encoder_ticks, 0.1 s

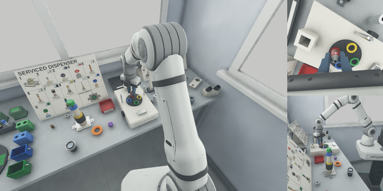R joints -16 32 97 0 51 52, 593 149 951, -1 0 -100, -59 -81 1, 24. Torso joints 493. Base. Camera 4 141 1525, 69 -8 -72, -11 -99 0
1870,2415,3155,2047,2628,2639,24,493,0,0,2048

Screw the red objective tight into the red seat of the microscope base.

1870,2416,3154,2049,2628,2851,13,493,0,0,2048
